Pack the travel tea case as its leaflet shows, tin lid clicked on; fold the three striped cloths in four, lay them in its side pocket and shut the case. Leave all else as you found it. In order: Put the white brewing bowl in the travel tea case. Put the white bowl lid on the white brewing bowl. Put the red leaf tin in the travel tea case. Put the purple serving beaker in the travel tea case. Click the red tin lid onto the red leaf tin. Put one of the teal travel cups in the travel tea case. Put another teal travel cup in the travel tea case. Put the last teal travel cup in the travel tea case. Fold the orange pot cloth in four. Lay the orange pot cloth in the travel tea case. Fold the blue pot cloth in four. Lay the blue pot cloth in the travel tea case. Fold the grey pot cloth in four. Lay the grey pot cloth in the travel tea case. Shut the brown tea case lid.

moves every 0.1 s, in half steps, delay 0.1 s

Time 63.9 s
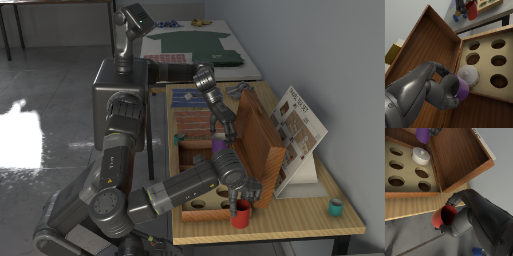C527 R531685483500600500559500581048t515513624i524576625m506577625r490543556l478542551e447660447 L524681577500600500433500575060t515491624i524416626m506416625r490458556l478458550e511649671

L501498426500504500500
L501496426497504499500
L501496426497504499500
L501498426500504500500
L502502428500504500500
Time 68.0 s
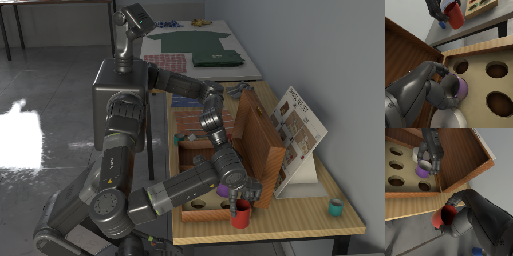C527 R531685483500600500559500581048t515513624i524576625m506577625r490543556l478542551e447660447 L526703541500600500438500578060t515491624i524416626m506416625r490458556l478458550e516661640

L499506503
L499496503
hold
hold
hold
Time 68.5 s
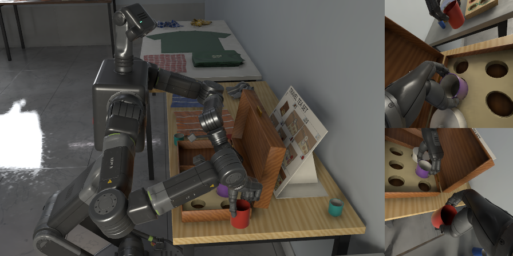C527 R531685483500600500559500581048t515513624i524576625m506577625r490543556l478542551e447660447 L526703541500600500438500578060t515491624i524416626m506416625r490458556l478458550e516661640

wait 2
L499498503t502485498i499508499m500507499
Lt500499500i500501500m500501500
Lt500501500i500499500m500499500
Lt499501500i500498500m500498500
Lt500501500i500498500m500498500
Lt500501500i500497500m500497500
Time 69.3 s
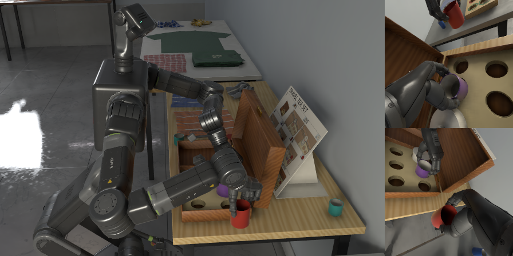C527 R530685483500600500559500581048t515513624i524576625m506577625r490543556l478542551e447660447 L526703541500600500438500578064t515494624i524414626m506415625r490458556l478458550e516661640

Lt500505500i500495500m500495500r500502502l500501501
Lt500504500i500497500r500502506l501502505
Lr500501505l500502504
Lr500500504l501501506
Lt500499500r500500502
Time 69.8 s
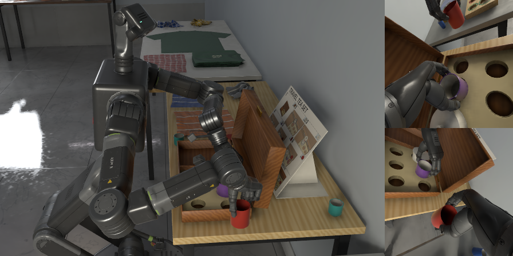C527 R531685483500600500559500581048t515513624i524576625m506577625r490543556l478542551e447660447 L526703541500600500438500578073t515498624i524410626m506409625r490460561l478460555e516661640

Lt500499500r500500502l501501504
Lr500500502l500500502
Lr500500502
Lr500500502l500500501
Lr500500502
R498498507 L498484501
R498498513500502500500 L499466503
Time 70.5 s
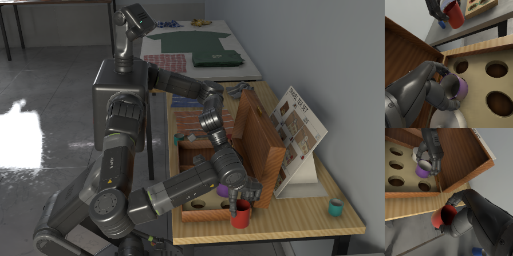C527 R530685483500600500559500581048t515513624i524576625m506577625r490543556l478542551e447660447 L526703541500600500438500578072t515497624i524410626m506409625r490460566l478461560e516660640

R496498520500504500500 L499446504
R495498525500506500500 L500438513
R496498527500506500500 L497444530
R497498528500504500500 L495462550500498500500
R497496530500504500500 L495478569
